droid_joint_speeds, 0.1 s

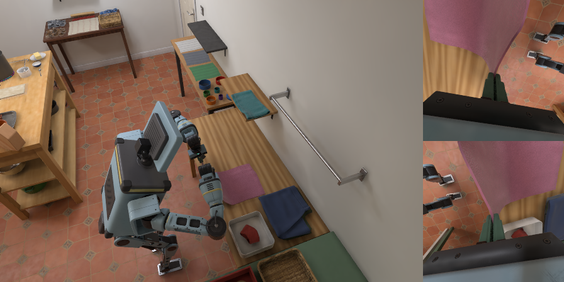R joints 113 35 -75 122 83 -100 -6, 437 -119 965, 16 2 -99, 99 0 16, 3. L joints 114 34 -77 122 83 -101 -4, 437 116 964, 17 1 -99, -99 -1 -17, 2. Torso joints 391. Base. Camera 190 -980 2349, 20 65 -73, 94 -33 -4

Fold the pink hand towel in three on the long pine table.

[-0.06, -0.06, -0.03, -0.50, 0.13, 0.01, -0.35, 0.99, -0.04, -0.13, -0.05, -0.58, 0.18, 0.02, -0.40, 1.00, 0.004, 0.000, 0.000, 0.00]
